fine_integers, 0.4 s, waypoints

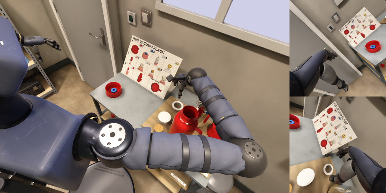R 499 -395 229, 0 0 -100, 96 27 0, 72, tips 15 4 125, 24 90 125, 7 90 125, -10 40 66, -22 39 60. L 529 361 291, 21 -15 -97, -79 55 -26, 96, tips 15 12 123, 21 -106 124, 4 -106 125, -13 -107 122, -28 -104 102. Camera -62 -322 817, 62 12 -78, 23 -97 3
49925,-39498,22924,-18996,-25022,-52,7160,1516,359,12489,2367,9040,12534,650,8997,12534,-975,4001,6589,-2155,3923,5964,52894,36136,29111,-13890,26591,-3494,9600,1509,1204,12307,2107,-10568,12423,401,-10621,12530,-1250,-10690,12154,-2810,-10438,10221

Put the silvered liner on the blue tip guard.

47334,-55403,25711,-18542,-25328,-37,7168,1530,327,12487,2369,8981,12562,648,9013,12602,-976,4000,6597,-2140,3932,5965,52909,36151,29100,-13889,26588,-3487,9600,1509,1204,12307,2107,-10568,12423,401,-10621,12530,-1250,-10690,12154,-2810,-10438,10221
